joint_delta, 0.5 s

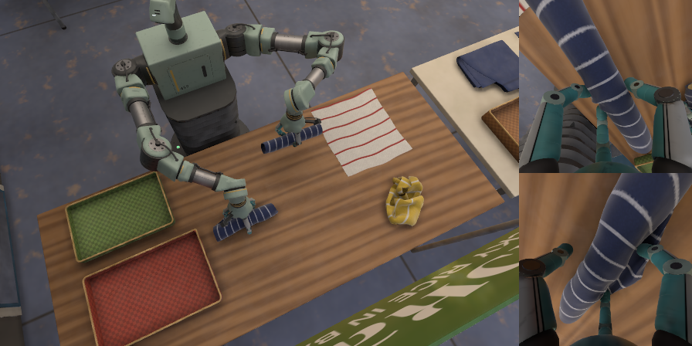R joints 97 4 -116 60 120 -76 -103, 650 -27 22, 21 0 -98, -98 1 -21, 101, tips 0 -60 147, 51 29 147, -49 28 147. L joints 105 55 -95 115 -118 112 24, 444 275 137, 4 0 -100, 100 0 4, 45, tips 0 39 148, 19 -18 145, -19 -18 144. Torso joints 255. Base. Camera 927 -88 1203, -34 16 -93, 41 91 1

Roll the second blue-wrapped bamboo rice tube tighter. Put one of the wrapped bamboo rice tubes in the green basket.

R499500499501499501501514t500499500i509505498m494504499 L501500500500500501500486t500480494i492511495m508512495 B500500500
